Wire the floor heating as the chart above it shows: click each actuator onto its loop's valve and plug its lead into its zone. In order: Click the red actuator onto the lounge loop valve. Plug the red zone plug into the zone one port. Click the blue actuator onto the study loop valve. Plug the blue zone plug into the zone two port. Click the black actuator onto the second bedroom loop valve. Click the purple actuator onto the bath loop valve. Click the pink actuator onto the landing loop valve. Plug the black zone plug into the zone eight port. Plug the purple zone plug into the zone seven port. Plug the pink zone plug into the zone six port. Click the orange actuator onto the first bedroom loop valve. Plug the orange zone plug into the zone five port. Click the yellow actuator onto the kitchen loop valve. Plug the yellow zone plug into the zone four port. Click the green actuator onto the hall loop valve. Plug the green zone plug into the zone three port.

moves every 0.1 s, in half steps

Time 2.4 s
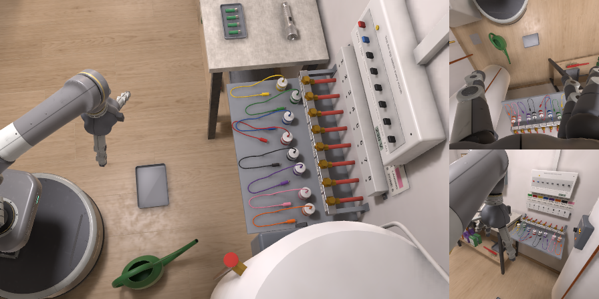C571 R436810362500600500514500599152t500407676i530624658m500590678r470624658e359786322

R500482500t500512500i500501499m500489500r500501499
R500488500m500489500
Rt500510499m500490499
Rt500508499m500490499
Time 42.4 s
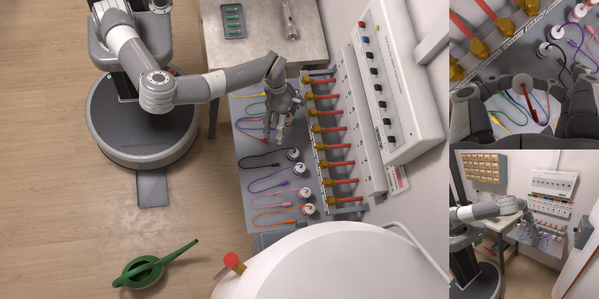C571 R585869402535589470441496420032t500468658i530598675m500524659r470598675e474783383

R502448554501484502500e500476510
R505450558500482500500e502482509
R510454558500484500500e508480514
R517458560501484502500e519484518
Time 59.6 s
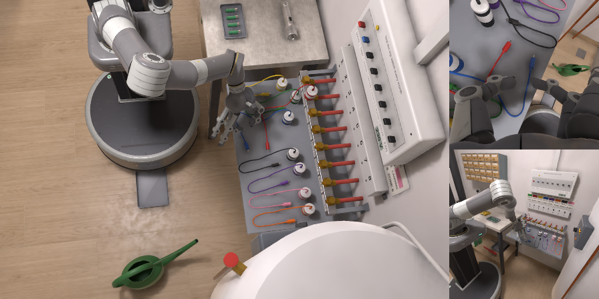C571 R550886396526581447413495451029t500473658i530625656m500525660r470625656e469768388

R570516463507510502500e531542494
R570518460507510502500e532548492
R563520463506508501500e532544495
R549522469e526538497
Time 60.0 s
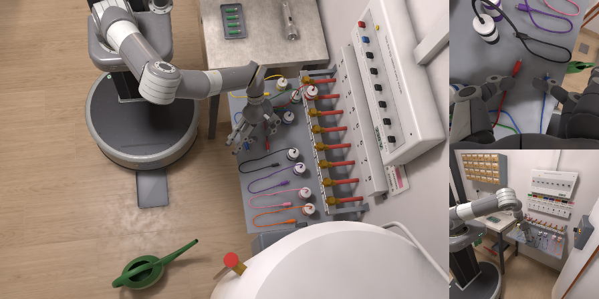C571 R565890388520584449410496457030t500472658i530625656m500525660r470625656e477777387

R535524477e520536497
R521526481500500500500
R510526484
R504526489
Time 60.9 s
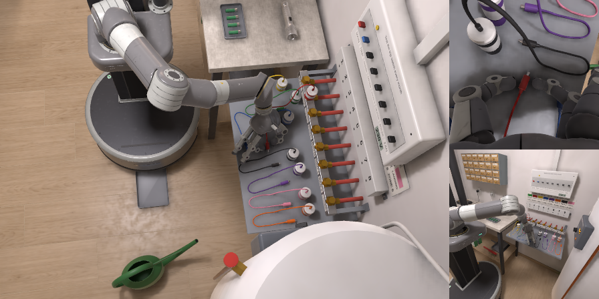C571 R571898383520584449410495458030t500473657i530625656m500525660r470628654e481785387

Rt500504501m500495500r500497503
hold
Rm500495500
Rt500503501m500495500
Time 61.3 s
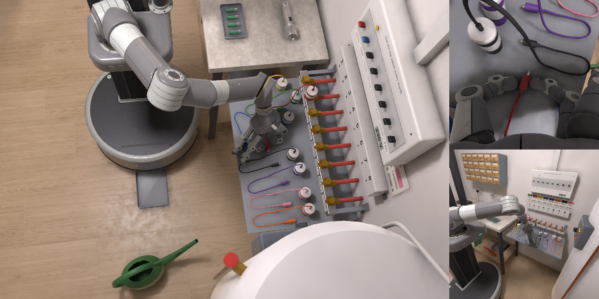C571 R571898383520584449410495457021t500476657i530625656m500520660r470628653e481785387

Rm500495500
Rt500503501m500495500
Rt500503501m500495500
Rt500503501m500495500
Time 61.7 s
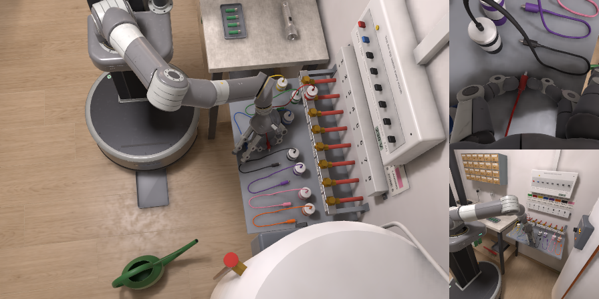C571 R571898383520584449410496457013t500478657i530625656m500515660r470628653e481785386

Rt500504501m500495500
Rt500502499i500499501m500495497r500496504
Rt500509495i500494505m500484489r500493506
Rt500515491i500493506m500474481
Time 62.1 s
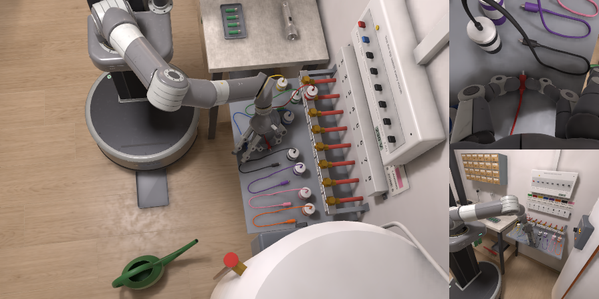C571 R571898383520584449410495457008t500480656i530624658m500511659r470628654e481786386

Rt500517491i500493506m500473480r500493506
Rt500518491i500492506m500471480r500493506
Ri500492506m500471479
Rt500518490i500492506r500493506
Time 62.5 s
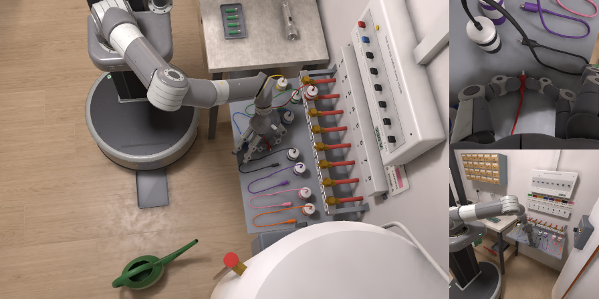C571 R570898383519584449410495457007t500481656i530613666m500511660r470627655e481785387

R500502500i500492505m500470478r500493506
R500490500i500492505
R504476505i500492505r500493506
R507466512i500492504m500470477r500493506e495484504
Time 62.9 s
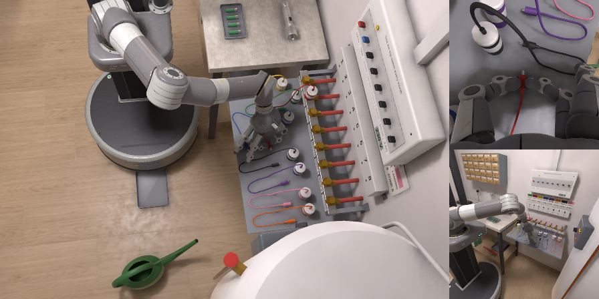C571 R571895384520584449410495457007t500481657i530603673m500511660r470621660e481783387

R510466515t500517490i500494503m500472479r500492506
R511470514t500514492i500494503m500476483r500492506
R509478511t500510495i500492504m500481488r500492506
Rt500508497i500494503m500485491r500492505
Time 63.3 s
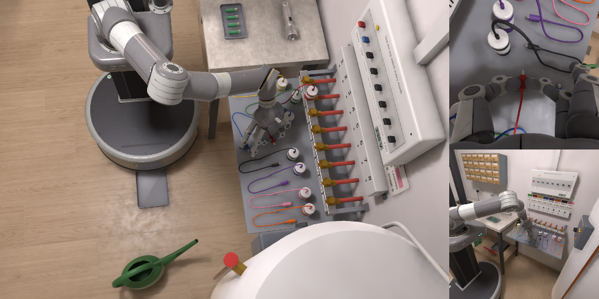C571 R573889386520584449410496457007t500481657i530596676m500511660r470613666e481780389

Ri500497501r500492505
Rt500508496r500492505
Rr500492505
R500492500500496500500i500501499r500492504
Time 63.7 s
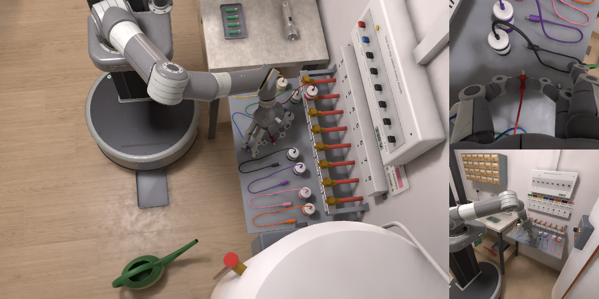C571 R573889386520584449410496457007t500481657i530593677m500511661r470602673e481780389

R498480501500490500500r500492504
R498464504498482501500
R500450510497472502500e464474490
R502440519495468507500t500509495i500501500m500484489r500498501e468472495
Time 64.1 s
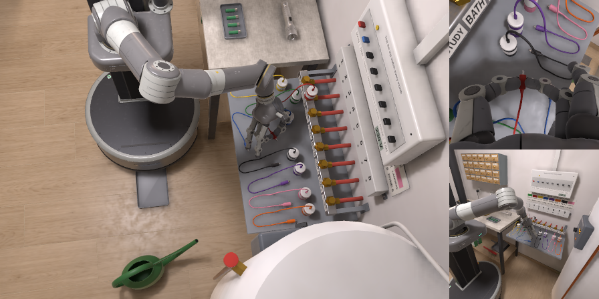C571 R573880388527583452418493443007t500481657i530594677m500511661r470596676e476775388

R504438528492468509500t500511494m500481487
R508440537487470513500t500513493m500478485
R510442545486470514500t500515492m500475482
R511444550483472514500t500517490m500473479e512468529
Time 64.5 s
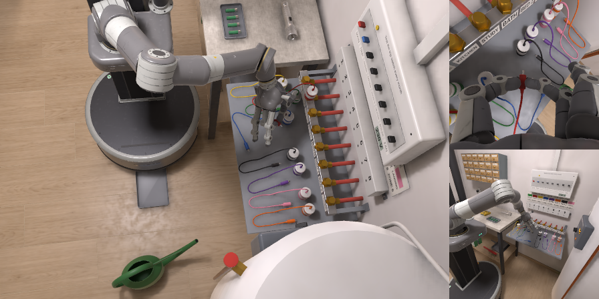C571 R575866396531581450436479426006t500481657i530595676m500511660r470595676e474767392

R512448551481472512500t500518489m500470477
R516450553481472512500
R519450554480472510500
R521452555481472508500e519478531
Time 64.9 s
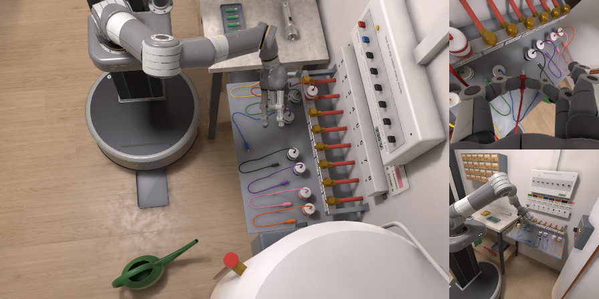C571 R579855408536576446455463419006t500482657i530595677m500511661r470595676e478760399

R522456557481472508500e519484528
R525456557479472506500e521484530
R527458557479472506500
R526460553481472505500
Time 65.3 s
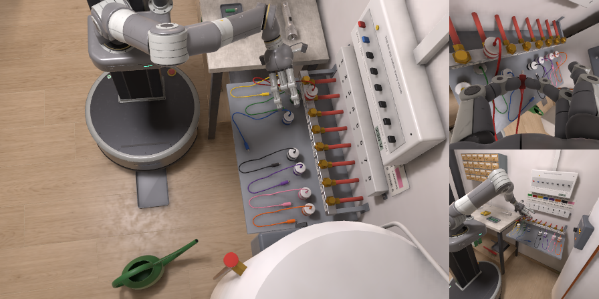C571 R585845421544570443476448418006t500482657i530595677m500511661r470595676e482757406

R527464547480472503500
R527470545478470502500
R529474541479470499500e512504509
R529478533479472499500e510508503
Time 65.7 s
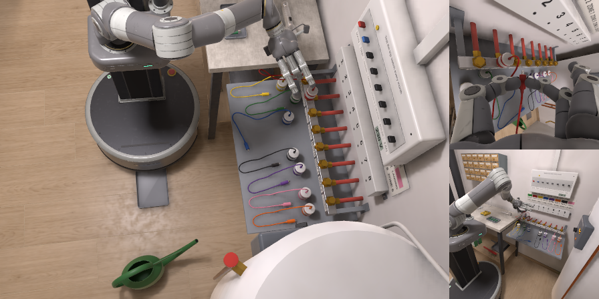C571 R592839431556561444495435424006t500482657i530595677m500511661r470595676e485755410

R528484526479472499500e509510498
R536488523480472498500
R543490519485476497500
R545492515488482497500
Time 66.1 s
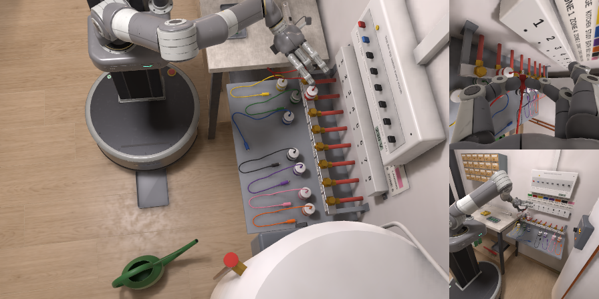C571 R599836435566553447507425434006t500482657i530595677m500511661r470595676e488758410

R543496512493490498500e521522501
R533498507
Rt500517489i500499500m500472478r500499501
Rt500514492i500496501m500476483r500496502
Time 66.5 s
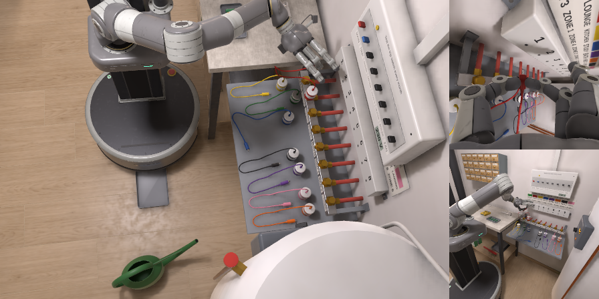C571 R607835437568551448509423436006t500482657i530594677m500511661r470595676e492761411

R497500500t500511494i500494502m500481487r500493503
Rt500508496i500497501m500485491r500495502
Ri500501500r500499500
Ri500503499r500503499
hold
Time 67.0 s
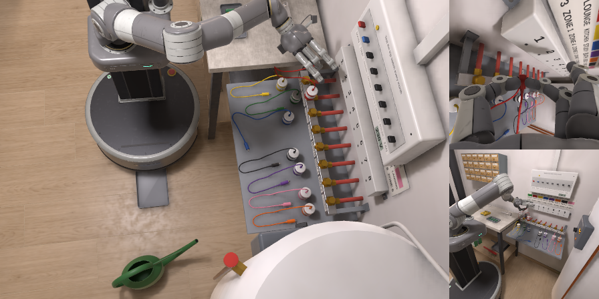C571 R606835437569551448509423436007t500481657i530592677m500511661r470591678e492761411

R511498501i500502499m500485490r500503499
R527498502500504503500
R539498505498506507500
R545498505499508508500e538522526
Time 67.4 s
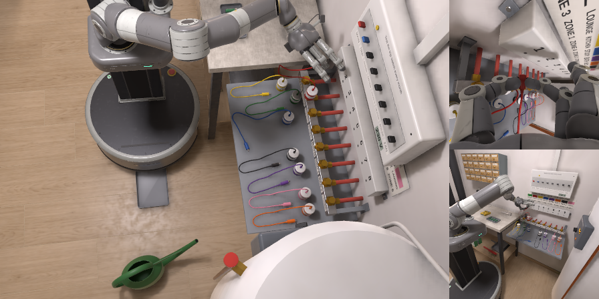C571 R613835437565553446510423437007t500481657i530593677m500511661r470593677e496763414

R544496504499508506500
R540498502499506506500
R531496504
R521498504
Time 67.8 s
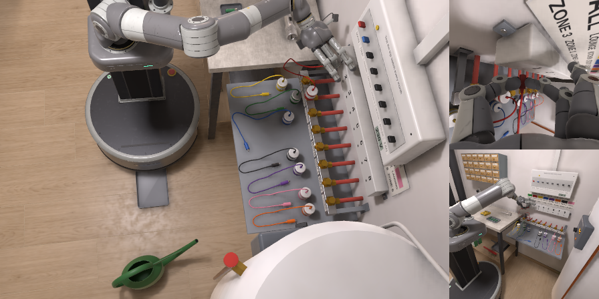C571 R620835438561555443510424436007t500481657i530593677m500511661r470593677e503767419

R511498501
hold
R503500500t500510494i500501500m500482488r500502499
Rt500512493m500479486
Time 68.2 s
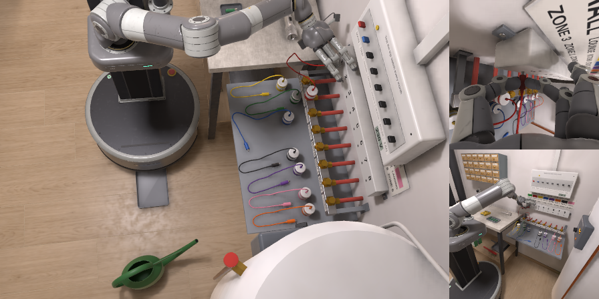C571 R622835438561555443510424436007t500481657i530594676m500511660r470594677e504768420

Rt500515492m500476483
Rt500516490m500473480
Rt500518489m500472478
R503500500t500518488m500470477
R508500501
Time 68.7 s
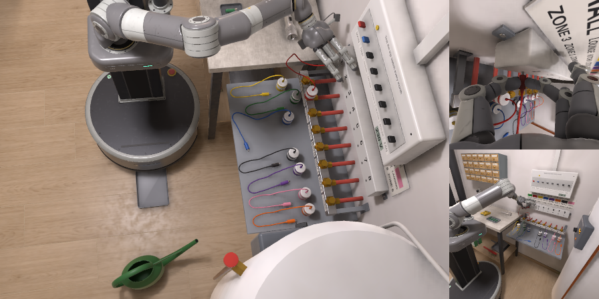C571 R622835438561555443510423436006t500481657i530595676m500511660r470595676e504768420

R515500503
R518500504
R520500502
hold
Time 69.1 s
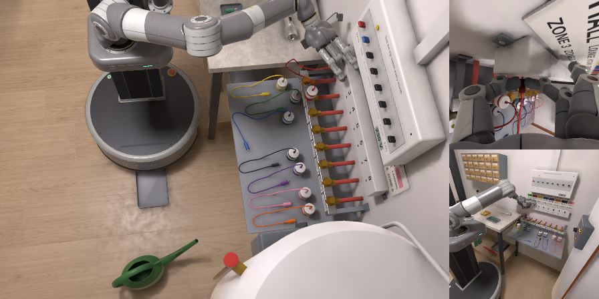C571 R624835438561555443510423436006t500481658i530595676m500511660r470595676e505769421

hold
hold
hold
hold
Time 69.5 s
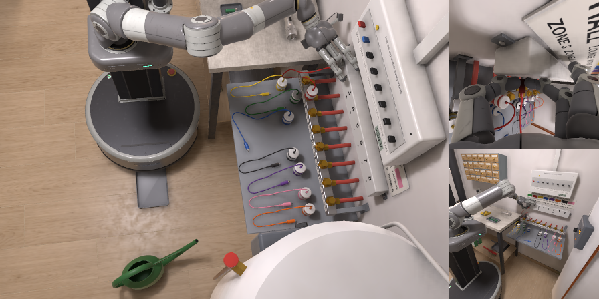C571 R624835438561555443510423436006t500481658i530595676m500511660r470595676e506769421

Rt500515491m500475483
R504500502t500506497m500490495
Rt500499500m500501500
Rt500498500m500502500
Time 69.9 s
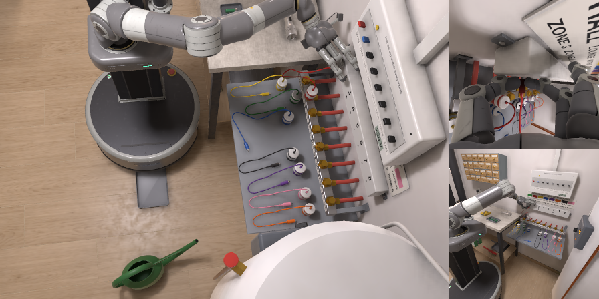C571 R624835438561555443510423436007t500481657i530595676m500511660r470595676e506769421

R503500500t500496500m500504500
Rt500495500m500505500
Rt500491501i500514493m500511500r500514493
Rt500491502i500519489m500511500r500517491
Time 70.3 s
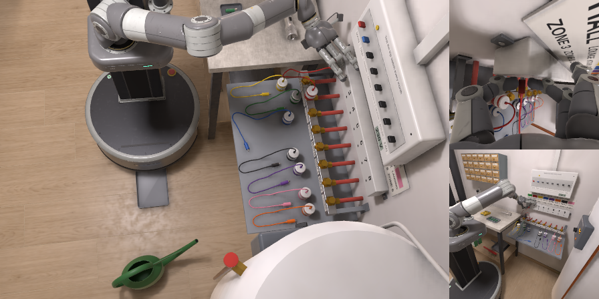C571 R625835438561555443510423436019t500476657i530602673m500518660r470602673e506769421

Rt500492502i500522486m500510500r500517490
Rt500494502i500515489r500515490
Ri500511491r500513490
Rt500503501i500507494m500500499r500510492
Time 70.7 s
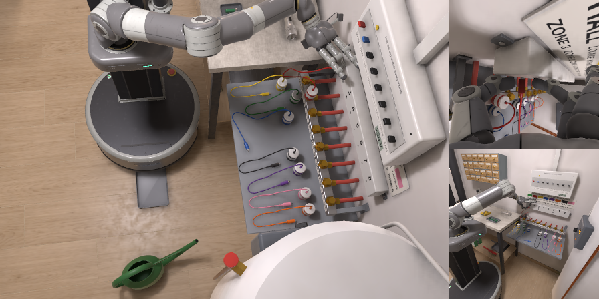C571 R625835438561555443510423436030t500472657i530620661m500525660r470619662e505769421

R501502502t500509499i500501500m500491497r500502498
R496504498500500497500t500515495i500495504m500481492r500497502
R488506491t500519491i500492506m500474486r500493506e490502485
R481508489500498497500t500514493i500492506m500480489r500492506
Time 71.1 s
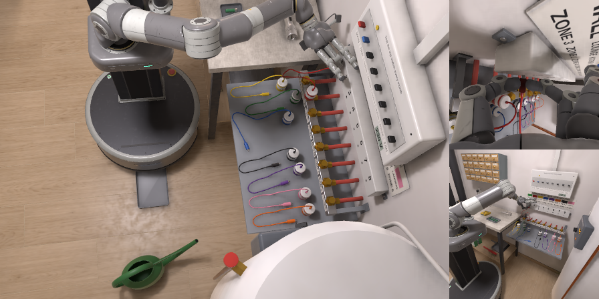C571 R624836438562554444509423436009t500481656i530618663m500513655r470619662e505770420

R483506488500496497500t500494503i500507494m500510506r500505495
R489504493500498497500t500493502i500509493m500514509r500508493
Rm500517509
Rt500497500m500506502
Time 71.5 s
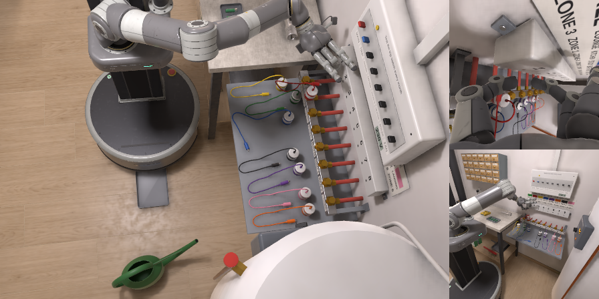C571 R621837436564553445509423436026t500475658i530624657m500524662r470624657e503769417

Rm500499499
Rt500501499
Rt500501500
hold
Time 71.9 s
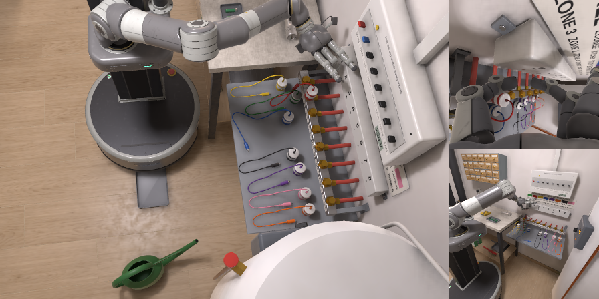C571 R621837436564553445509423436023t500476657i530625657m500522660r470625657e503769417

Rt500504501m500495500
Rt500504500
Rt500504500m500495500
Rt500504500m500495500
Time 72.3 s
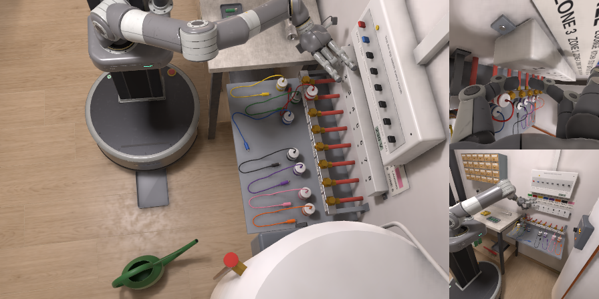C571 R621837436564553445509423436014t500480658i530625657m500517660r470625657e503769417

Rm500495500
Rt500504500m500495500
Rt500504500m500495500
Rt500504500m500495500
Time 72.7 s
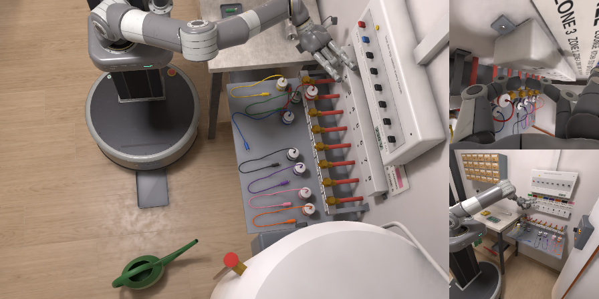C571 R621837436564553445509423436004t500484659i530625657m500511660r470625657e503769417

Rt500504500m500495500
Rt500505499
Rt500505499
Rt500502499
R500498500t500501499i500496503m500496498r500496503
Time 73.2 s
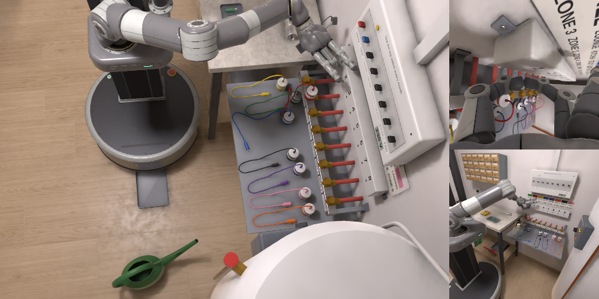C571 R621837436564553445509423436000t500488659i530625657m500508661r470625657e503769417

R506498501t500501498i500494505r500493506
R512498503500502503500i500493506m500496498r500493506
R518500504i500493506m500496498r500493505
R518500504i500493505r500493505
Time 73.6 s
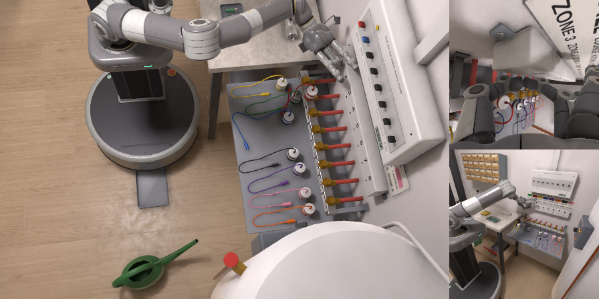C571 R624836436563554444509423436000t500487658i530617663m500507660r470617663e505770419

Rt500502499i500496503r500494504
Ri500497502
R503498500t500509495i500498501m500485491r500499501
Rt500515490i500496503m500476482r500497502
